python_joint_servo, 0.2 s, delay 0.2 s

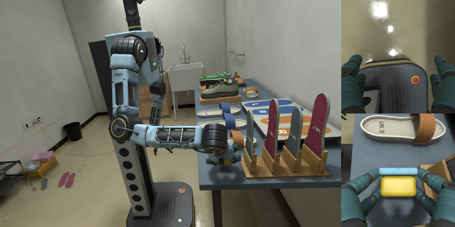R joints -9 26 20 94 69 -93 -11, 387 -326 851, 18 63 -75, 98 -10 14, 56, tips 19 -36 131, 19 37 131, -19 34 131, -19 -33 131. L joints -2 16 -113 36 -17 -40 -55, 14 275 497, 16 24 -96, 99 -7 14, 112, tips 19 66 131, 19 -66 131, -19 -66 131, -19 66 131. Torso joints 778. Base. Camera 309 -915 1281, -15 92 -37, 98 11 -14
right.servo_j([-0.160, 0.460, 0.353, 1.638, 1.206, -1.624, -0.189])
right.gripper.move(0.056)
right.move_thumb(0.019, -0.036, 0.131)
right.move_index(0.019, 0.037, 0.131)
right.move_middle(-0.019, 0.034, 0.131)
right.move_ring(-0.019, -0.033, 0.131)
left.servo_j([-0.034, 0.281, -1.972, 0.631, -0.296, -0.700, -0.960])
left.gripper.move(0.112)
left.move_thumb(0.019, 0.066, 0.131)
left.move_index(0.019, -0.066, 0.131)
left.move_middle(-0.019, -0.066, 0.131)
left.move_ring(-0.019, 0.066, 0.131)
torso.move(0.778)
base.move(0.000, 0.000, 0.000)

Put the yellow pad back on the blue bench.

right.servo_j([-0.366, 0.489, 0.311, 1.966, 1.024, -1.440, -0.496])
right.gripper.move(0.041)
right.move_thumb(0.019, -0.020, 0.129)
right.move_index(0.019, 0.012, 0.125)
right.move_middle(-0.019, 0.013, 0.126)
right.move_ring(-0.019, -0.015, 0.127)
